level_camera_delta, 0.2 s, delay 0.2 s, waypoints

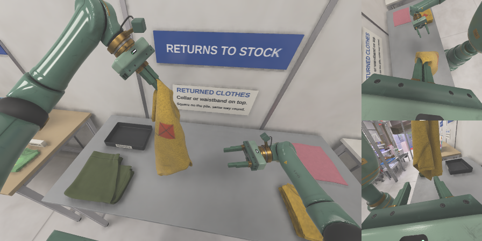R 198 488 314, -99 17 -1, -1 0 100, 60. L -68 198 379, 62 78 -8, -49 30 -82, 2. Base. Head 10 42. Camera 821, 0 67 74, 100 0 0

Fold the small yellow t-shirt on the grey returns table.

R496498499500501500500 L499500497507506502498 B500500500 E497500
